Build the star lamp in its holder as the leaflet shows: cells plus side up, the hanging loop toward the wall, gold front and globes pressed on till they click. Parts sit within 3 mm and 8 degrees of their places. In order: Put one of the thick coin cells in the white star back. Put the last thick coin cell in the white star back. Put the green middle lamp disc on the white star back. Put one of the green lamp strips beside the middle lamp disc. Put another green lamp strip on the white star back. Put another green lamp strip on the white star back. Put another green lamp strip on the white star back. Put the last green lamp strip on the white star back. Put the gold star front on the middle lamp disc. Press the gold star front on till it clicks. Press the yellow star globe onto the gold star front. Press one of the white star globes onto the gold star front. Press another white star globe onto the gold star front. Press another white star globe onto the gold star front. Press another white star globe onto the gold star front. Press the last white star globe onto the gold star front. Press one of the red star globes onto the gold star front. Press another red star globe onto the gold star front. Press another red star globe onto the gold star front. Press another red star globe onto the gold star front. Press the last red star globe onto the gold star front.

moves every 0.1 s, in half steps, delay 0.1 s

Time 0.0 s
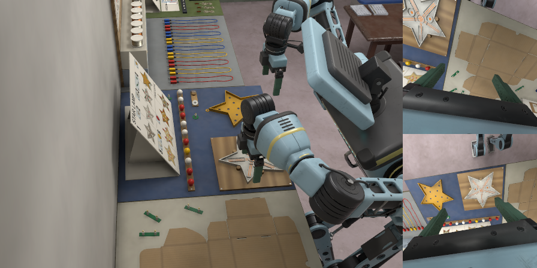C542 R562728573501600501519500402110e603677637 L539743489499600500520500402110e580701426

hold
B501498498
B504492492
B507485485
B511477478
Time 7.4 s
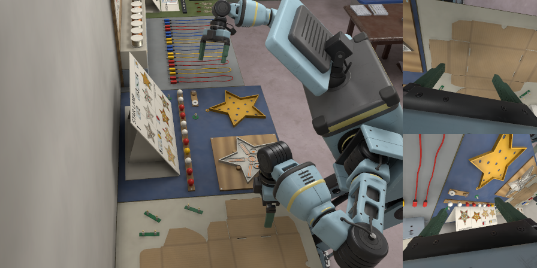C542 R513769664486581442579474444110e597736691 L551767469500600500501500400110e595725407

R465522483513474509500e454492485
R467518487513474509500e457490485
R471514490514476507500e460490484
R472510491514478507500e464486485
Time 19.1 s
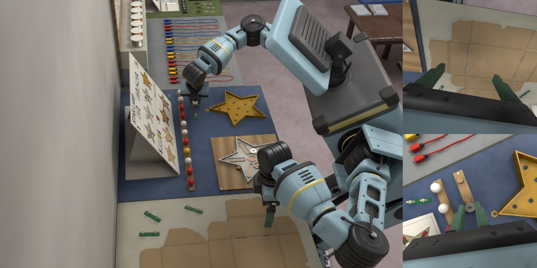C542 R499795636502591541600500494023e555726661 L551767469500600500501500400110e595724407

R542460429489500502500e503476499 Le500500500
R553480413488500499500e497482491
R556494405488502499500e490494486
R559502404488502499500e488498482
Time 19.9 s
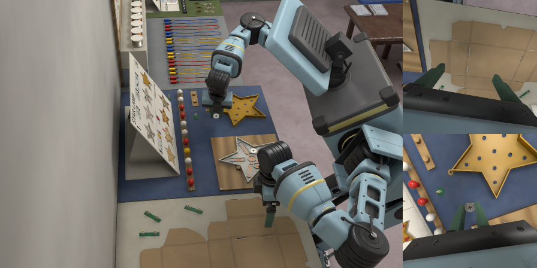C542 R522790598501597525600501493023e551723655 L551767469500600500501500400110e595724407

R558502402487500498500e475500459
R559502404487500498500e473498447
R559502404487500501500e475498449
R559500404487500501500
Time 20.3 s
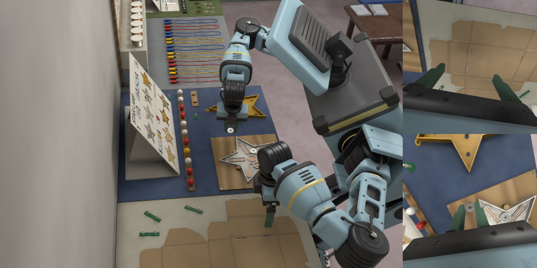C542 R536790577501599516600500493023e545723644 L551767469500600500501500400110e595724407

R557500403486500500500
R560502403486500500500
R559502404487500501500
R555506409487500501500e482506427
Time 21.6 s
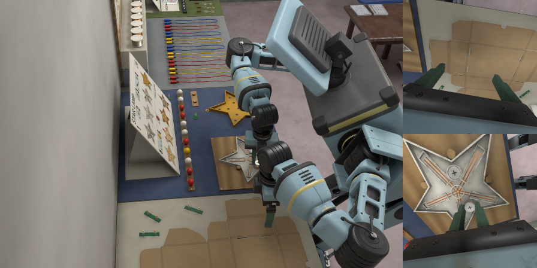C542 R555796546500600500600500493023e538729620 L551767469500600500501500400110e595724407

R499514502
R500512500
hold
hold
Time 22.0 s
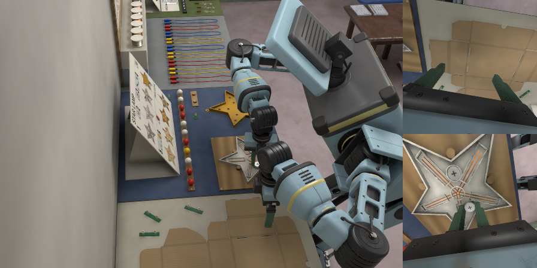C542 R555798546500600500600500493023e538730620 L551767469500600500501500400110e595725407

hold
R500500500500500500510
R500500500500500500507
hold
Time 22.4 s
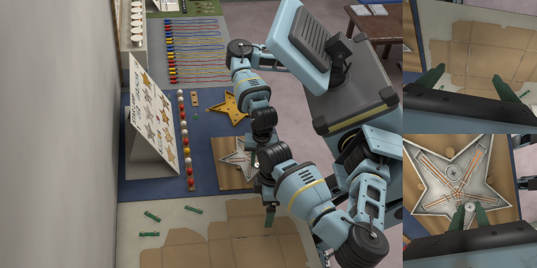C542 R555798546500600500600500493030e538730620 L551767469500600500501500400110e595725407

hold
R499486502
R499460502
R486448520500502500500
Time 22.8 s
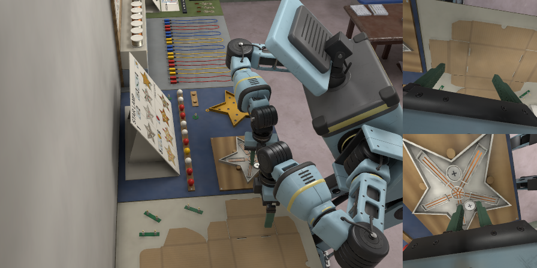C542 R555794546500600500600500493030e538728620 L551767469500600500501500400110e595725407

R464456548500504500500
R446474572501506498492e519480578
R436490582501506498500
R434500586500506500500
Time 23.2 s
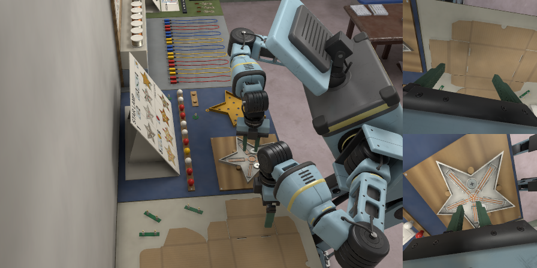C542 R545788559500600500599500489022e542724636 L551766469500600500501500400110e595724407

R434504588500506500500
R433500587
R433500587502504501500
R434502586502506501500e531500553
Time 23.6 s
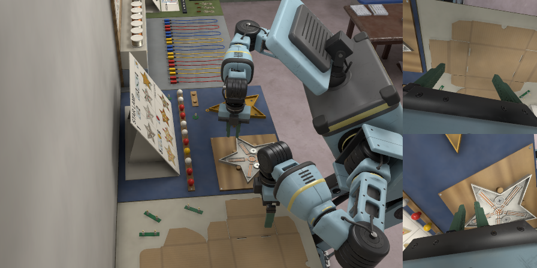C542 R530788578500600500599499486022e549726652 L551767469500600500501500400110e595724407

R434502586500506500500e533498552
R434500586500506500500e529500542
R436500587502506501500
R433500587502506501500
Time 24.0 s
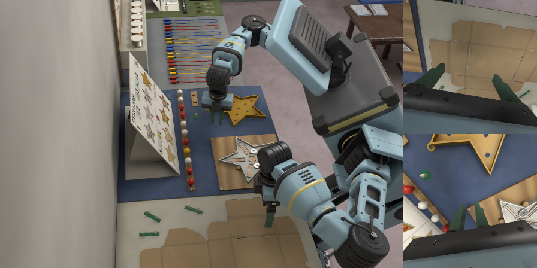C542 R515788596500600500598500481022e555726662 L551766469499600500501500400110e595724407

R436504587500506500500
R436504582500506500500
R442510577502506501500
R457520555
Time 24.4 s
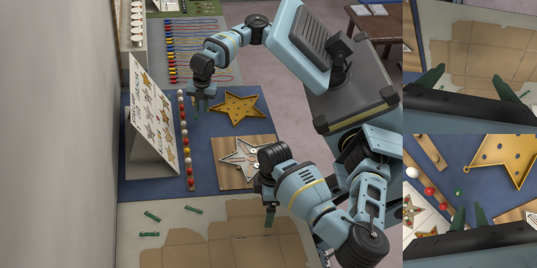C542 R502790614501600500597499477022e558729666 L551767469500600500501500400110e595724407

R478528529e498504499
R493526507e498504499
R498512499
R501504498500502500500
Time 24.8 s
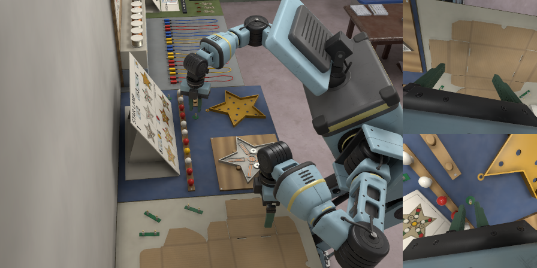C542 R499795617501600500597499476022e558730666 L551767469500600500501500400110e595725407

hold
hold
R500514500499500502500
R503528499
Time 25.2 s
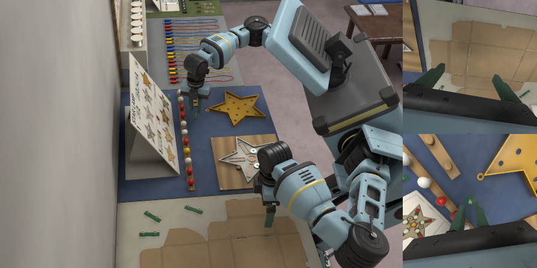C542 R499796617500600500597500476022e558731666 L551767469500600500501500400110e595724407

R503534499
R500528500
R500516500
hold
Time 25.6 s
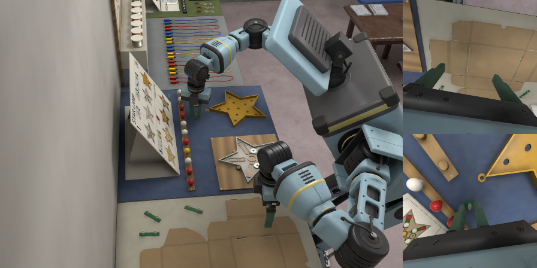C542 R499802617500600500597500476022e558733666 L551767469500600500501500400110e595724407

hold
R500500500500502500478
hold
hold
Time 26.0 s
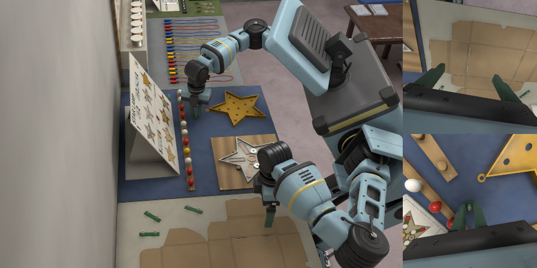C542 R499802617500600500597500475007e558733666 L551767469500600500501500400110e595724407

hold
R500494500
R501470498
R506446495
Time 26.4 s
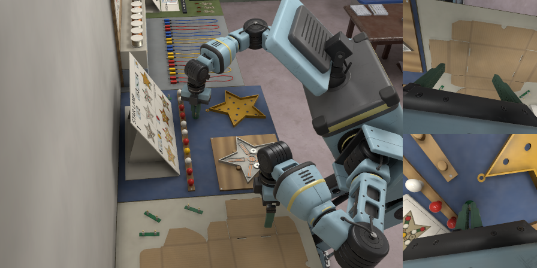C542 R499799617500600500597500475007e558732666 L551767469500600500501500400110e595724407

R525436471500504500500e505468503
R546440444500506500500e501464498
R560464423500506500500
R569490414500506500500
